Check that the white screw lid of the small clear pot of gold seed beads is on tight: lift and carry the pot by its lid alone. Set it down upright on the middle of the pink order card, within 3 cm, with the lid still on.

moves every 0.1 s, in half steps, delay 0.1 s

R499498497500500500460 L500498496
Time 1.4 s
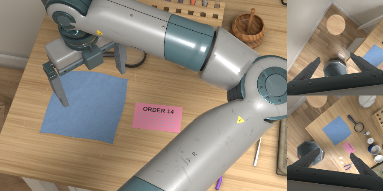C562 R466710369500600500583500555128e542662337 L346705372500600500583500556128e314650293

R505500503500510500460
R515506514500526500468
R532514531500540500500
R546520547500546500500
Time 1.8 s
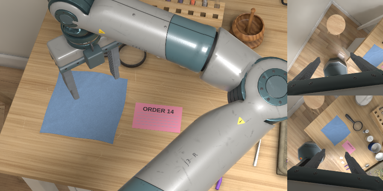C562 R467711371500600500588500548084e543662336 L346705371500600500583500556128e314650293

R556526558500548500500
R561530563500548500500 L499498497
R565532564503548499500 L499498497
R565532564503548499500
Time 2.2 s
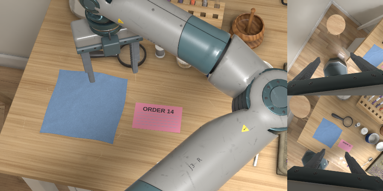C562 R477716381499600499598501521084e545668334 L346705372500600500583500556128e314650293

R564532566503548499500
R564534566501546498500
R564536566501546498500
R565538564501548498500
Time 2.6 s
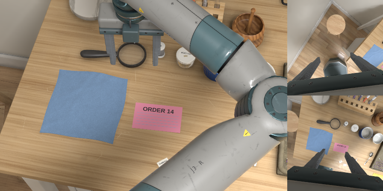C562 R488722393499600499600501492084e546672333 L346705372500600500583500556128e314650293

R563538563503548499500
R563540563503548499500
R560542564504548497500
R561544563504548497500
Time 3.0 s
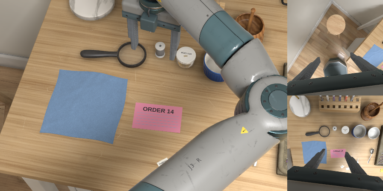C562 R500729404499600499593500464084e546672333 L346705372500600500583500556128e314650293

R559546562503548499500
R557548561503548499500e479490525
R554554559503546499500e475492530
R551558556501546498500e471496533
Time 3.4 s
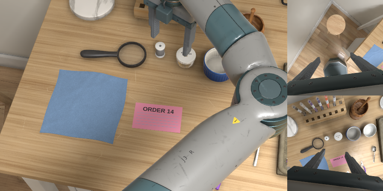C562 R510738415500600499579500438084e544670336 L346705372500600500583500556128e314650293

R547564549503546499500e469498536
R540570541503548499500e467500535
R529568532503548499500e472508531
R516558519503548499500e474508525
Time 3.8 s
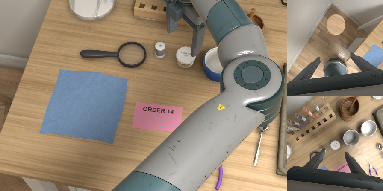C562 R518750424500600499558499419084e539670341 L346705372500600500583500556128e314650293

R505538509503538499500
R502518501
hold
hold
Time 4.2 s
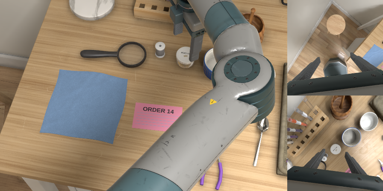C562 R520757426500600500540500409084e536671344 L346705372500600500583500556128e314650293

hold
R499496497500500500500
hold
R499500497
R503514499
R505530498
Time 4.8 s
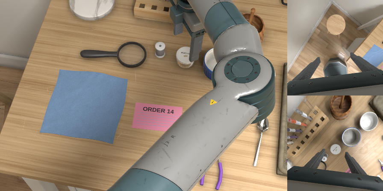C562 R520757426500600500540500408084e536671344 L346705372500600500583500556128e314650293

R505542498
R503544499
R501536498
R499528497
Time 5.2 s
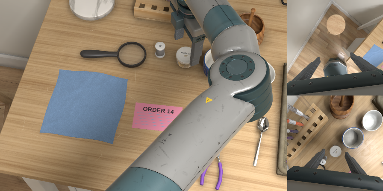C562 R521764427500600500540500409084e535672345 L346705372500600500583500556128e314650293

R500522496
R500518496
hold
R499502497
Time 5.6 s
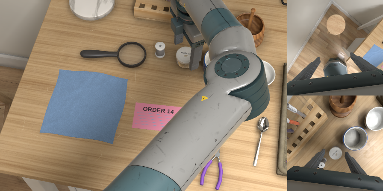C562 R521769427500600500540500408084e534674346 L346705372500600500583500556128e314650293

hold
R499498497500500500460
R499496497500500500460
R499496497500500500460
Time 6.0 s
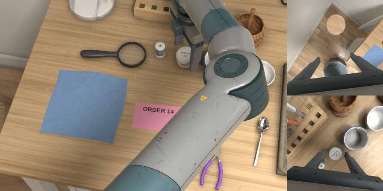C562 R521770427500600500540500408066e534674346 L346705372500600500583500556128e314650293

R499496497500500500490
R500496496500500500490
R500496496500500500490
hold
R499496497
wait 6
R498494495
hold
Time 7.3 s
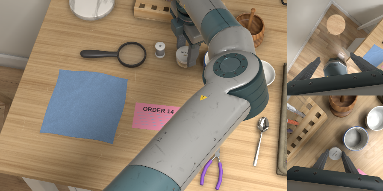C562 R521770427500600500540500408054e534674347 L346705372500600500583500556128e314650293

R499494493
hold
hold
R499496497
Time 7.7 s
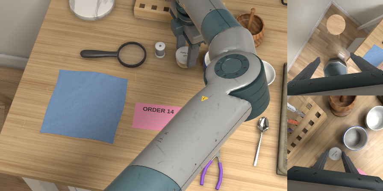C562 R520769426500600500540500409054e534674346 L346705372500600500583500556128e314650293

hold
R499492497
R499482497
R499468497
R499448497
R500436496
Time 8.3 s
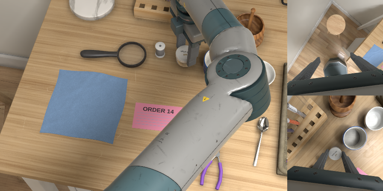C562 R520767426500600500540500408054e535673346 L346705372500600500583500556128e314650293

R500434496
R500446496
R499466497
R499484497
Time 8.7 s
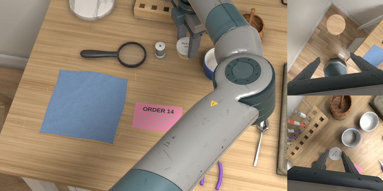C562 R520757426500600500540500408054e537672343 L346705372500600500583500556128e314650293

hold
hold
hold
R491490478
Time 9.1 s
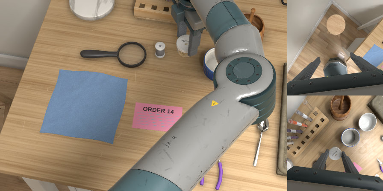C562 R520755426500600500540500408054e537672343 L346705372500600500583500556128e314650293

R480486455
R467482426
R456480406
R449482393
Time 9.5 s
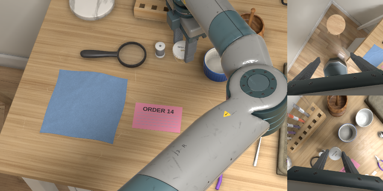C562 R517754418501600501540500408054e541673339 L346705372500600500583500556128e314650293

R447488388
R446496385
R446504385
R448520391
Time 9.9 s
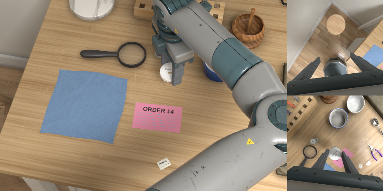C562 R508752400501600501540501408054e551678327 L346705372500600500583500556128e314650293

R451538399
R464560423
R476572449
R489564472
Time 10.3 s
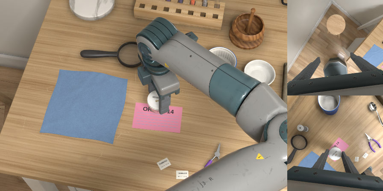C562 R500760384501600500540500408054e555680320 L346705372500600500583500556128e314650293

R495548487
R498530495
R500522496e496508505
Re499506502
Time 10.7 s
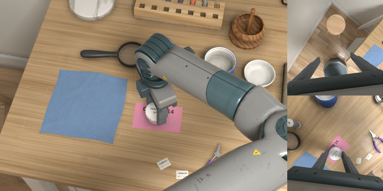C562 R499769382500600500540500408054e555680320 L346705372500600500583500555128e314650293

hold
hold
hold
R500500500500500500530
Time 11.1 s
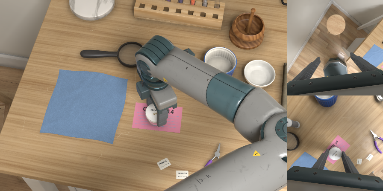C562 R499769382500600500540500408054e555681320 L346705372500600500583500556128e314650293

hold
hold
hold
R499482497
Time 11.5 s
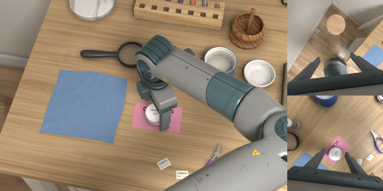C562 R499770382500600500540500408084e555681320 L346705372500600500583500556128e314650293

R499458497
R499426497
R499394497
R497386496
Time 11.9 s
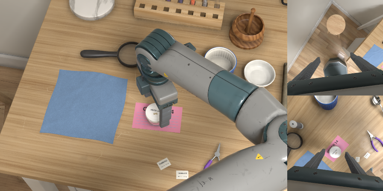C562 R499762382500600500540500408084e555681319 L346705372500600500583500556128e314650293

R500396496
R500424496
hold
R499484497
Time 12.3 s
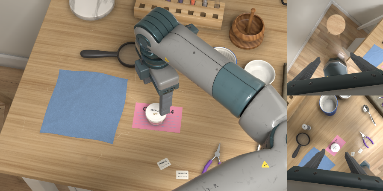C562 R499746382500600500540500408084e556681318 L346705372500600500583500556128e314650293

hold
hold
hold
hold
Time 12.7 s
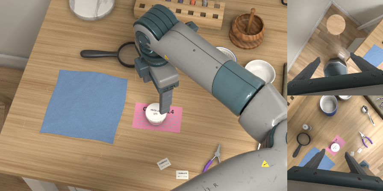C562 R499745382500600500540500408084e556680318 L346705372500600500583500555128e314650293

hold
hold
hold
hold
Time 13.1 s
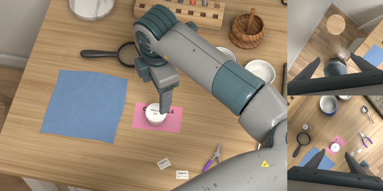C562 R499745382500600500540500408084e556680318 L346705372500600500583500556128e314650293

hold
hold
hold
hold
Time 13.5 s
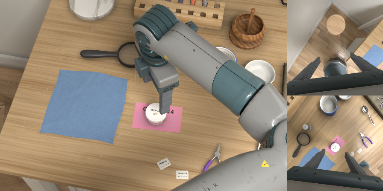C562 R499745382500600500540500408084e556680318 L346705372500600500583500556128e314650293

done
